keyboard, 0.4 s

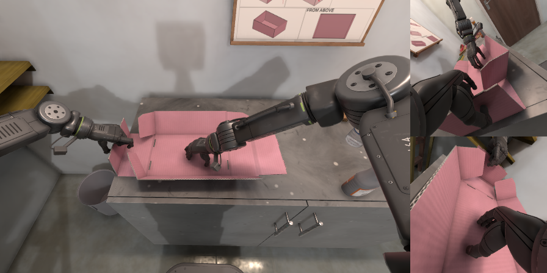R -21 567 346, 0 100 0, -89 1 46, 53, tips 12 11 105, 17 77 106, 4 77 105, -10 81 102, -23 81 89. L -270 508 352, 15 99 2, -97 15 -18, 25, tips 16 -14 90, 13 -66 92, 5 -37 62, -8 -34 56, -18 -33 50. Base. Head 2 51. Camera 1382, 0 78 63, 100 0 0

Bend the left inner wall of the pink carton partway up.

R> z15 L> d6 x1 thumb -1 1 0
